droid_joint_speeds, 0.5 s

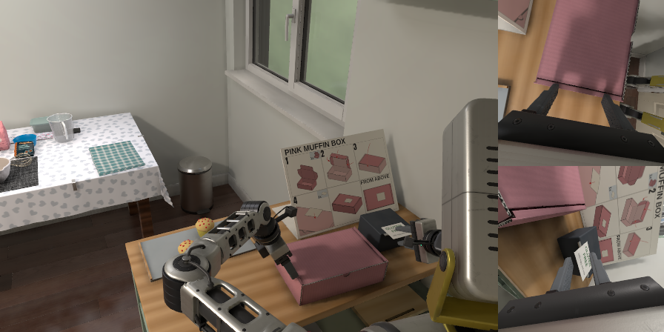R joints 25 56 -35 117 19 -53 -41, 540 -268 980, 86 7 -50, 50 5 87, 32. L joints 86 34 -93 79 106 -64 -44, 532 92 965, 4 -44 -90, -99 -10 0, 81. Torso joints 450. Base. Camera -228 398 1711, 85 -22 -48, -25 -97 0

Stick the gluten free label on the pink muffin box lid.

[0.07, -0.13, -0.06, -0.20, -0.03, 0.08, -0.07, 0.71, 0.00, 0.00, 0.00, 0.00, 0.00, 0.00, 0.00, 0.27, 0.000, 0.000, 0.000, 0.000]
